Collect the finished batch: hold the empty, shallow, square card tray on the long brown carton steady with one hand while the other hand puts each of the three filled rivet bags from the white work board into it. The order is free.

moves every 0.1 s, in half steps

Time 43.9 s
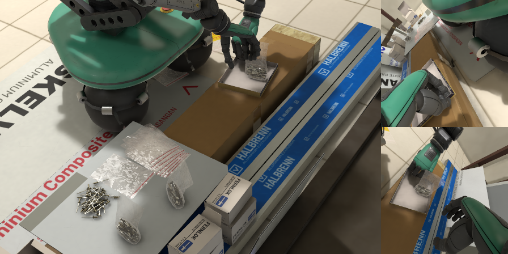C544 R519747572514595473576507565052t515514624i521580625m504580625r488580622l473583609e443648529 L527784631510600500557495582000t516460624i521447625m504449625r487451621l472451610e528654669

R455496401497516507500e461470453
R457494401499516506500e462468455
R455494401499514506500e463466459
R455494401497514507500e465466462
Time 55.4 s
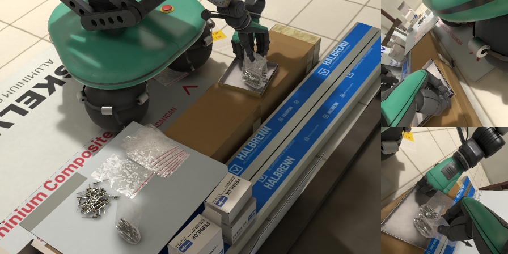C544 R533762600516595472552516584000t516539625i522552626m503549627r487547622l473548609e467651562 L527784631510600500557494582000t516460624i521447625m504449625r487451621l472451610e528654669

R502522508e504504558
R500510502e503502534
R498502500e501500512
Re500500502
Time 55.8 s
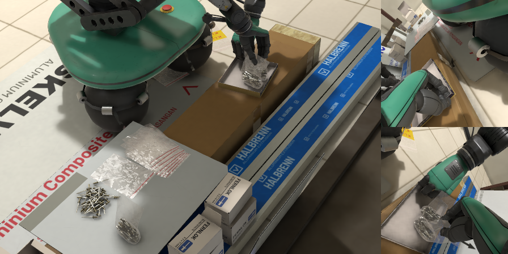C544 R534766601515595472552516584000t507537625i522549625m503553628r487547622l473548609e468651570 L527784631510600500557495582000t516460624i521447625m504449625r487451621l472451610e528654668

hold
hold
hold
hold
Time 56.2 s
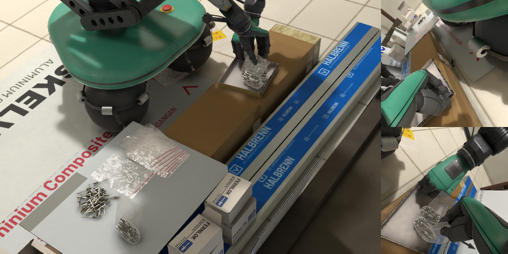C544 R534767601515595472552516584000t507539625i521546624m503552628r487547622l473548609e468651571 L527784631510600500557495582000t516460624i521447625m504449625r487451621l472451610e528654668

hold
hold
hold
hold
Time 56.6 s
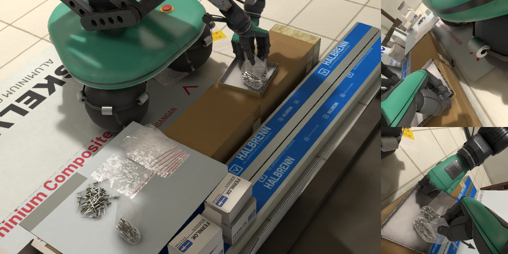C544 R534767601515595472552516584000t516538626i522553626m503547626r487547622l473548609e468651570 L527784631510600500557495582000t516460624i521447625m504449625r487451621l472451610e528654668

hold
R498498500m501494497l500501500
Rt500512496i498492497m501498498r500504500l499504500
Rt500501498i499501499m501507499r500507500l499507500
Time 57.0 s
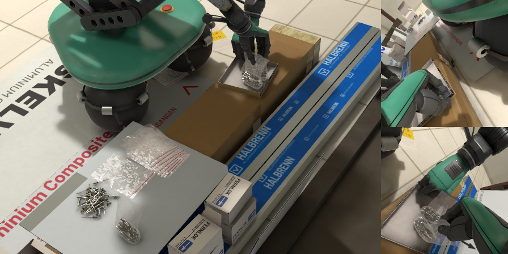C544 R534767601515595472552516584000t515539625i522552626m503549626r487548622l473550609e468651571 L527784631510600500557495582000t516460624i521447625m504449625r487451621l472451610e528654668

Rt500494499i499509500m501511500r500512500l500510500
Rt501494499i500512501m500512500r500508500l500511500
Rt501493500i500512499m500509499r500508500l500507500
Rt501497500i500505499m500504499r500505500l500505500
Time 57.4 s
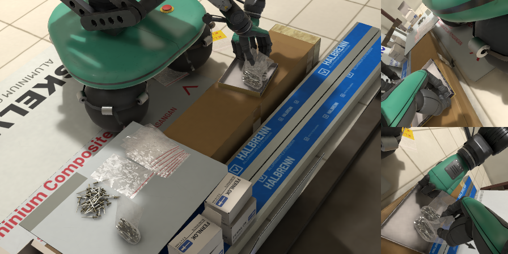C544 R534767601515595472552516584014t515533624i521562626m504561626r487559621l472561609e468651571 L527784631510600500557495582000t516460624i521447625m504449625r487451621l472451610e528654668

Rt500499500i500500499m500501500l500503500
R496494501t500498500i500501500m500501500r500504500l500504500
R497478505t500492500i500507500m500507500r500508500l500508500
R499458506t500487500i500513500m500513500r500510500l500511500
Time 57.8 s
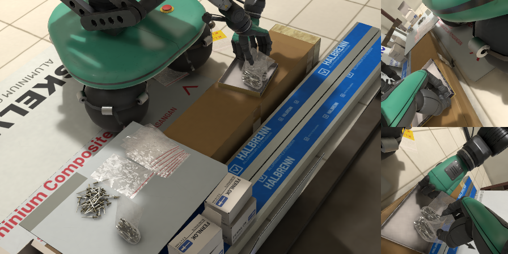C544 R534765602515595472552516584020t515530624i521565626m504564625r487565621l472567609e468651567 L527784631510600500557495582000t516460624i521447625m504449625r487451621l472451610e528654668

R501442506m500511500r500511500l500511500e482500426
R501434504i500506500r500507500e474504436
R497440496500506500500e470506447
R490454484502512500500e470504453
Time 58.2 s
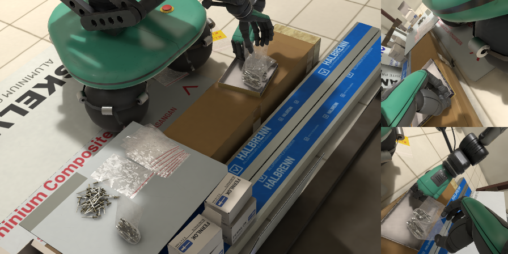C544 R534752602515595472554516583041t515519624i521575625m504575625r487576621l472577609e463652553 L527784631510600500557495582000t516460624i521447625m504449625r487451621l472451610e528654669

R481472467504520501500t500494500i500505500m500505500r500505500l500506500e460508457
R476484454504530501500r500505500e451510463
R470492447506534501500
R470492443506536501500
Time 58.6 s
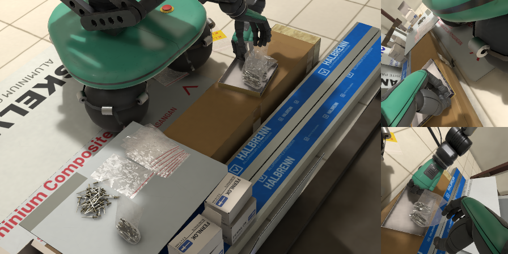C544 R530748594510596473567514573050t515514624i521579625m504579625r487580621l472583610e453654544 L527784631510600500557494582000t516460624i521447625m504449625r487451621l472451610e528654669

R467494441506536501500i500501500
R467494441506536501500
R469492439506536501500
R469492439506536501500
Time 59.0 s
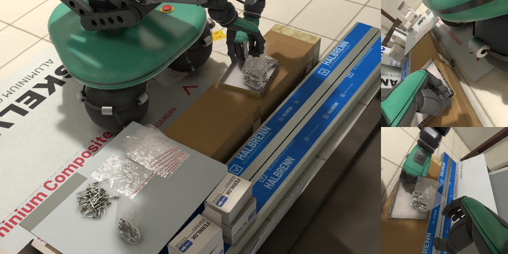C544 R523746580502597477585511551052t515513624i521580625m504580625r487580621l472583610e439655538 L527784631510600500557495582000t516460624i521447625m504449625r487451621l472451610e528654669

R469494439506534501500
R467494441504534501500
R467492440504536501500
R467492440506536501500e458492484
